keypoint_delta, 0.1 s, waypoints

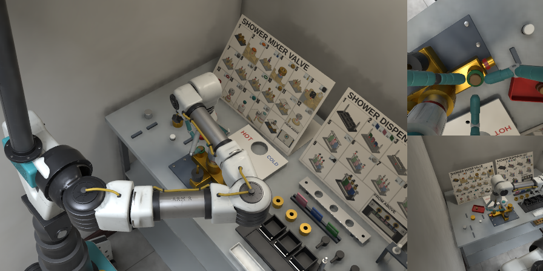R 51 1354 997, 0 100 0, 36 0 93, 32, tips 0 -22 167, 19 11 168, -19 11 168. Camera 1417, 3 79 62, 100 -4 0

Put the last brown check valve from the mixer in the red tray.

R501510500497500497500500505t500500500i500500500m500500500
